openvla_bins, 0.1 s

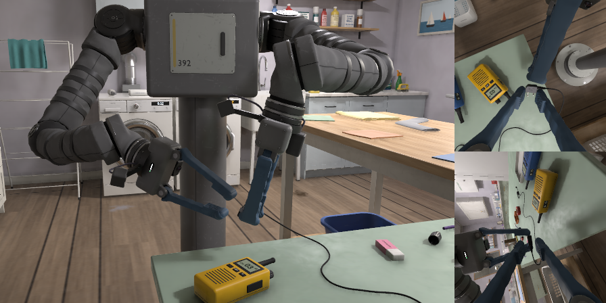R -7 88 695, 85 44 -29, -38 89 26, 22. L 43 101 679, -26 94 23, 26 -16 95, 22. Camera 322, 1 -98 -21

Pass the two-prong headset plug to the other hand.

133 131 126 128 128 128 37 128 128 128 128 128 128 30
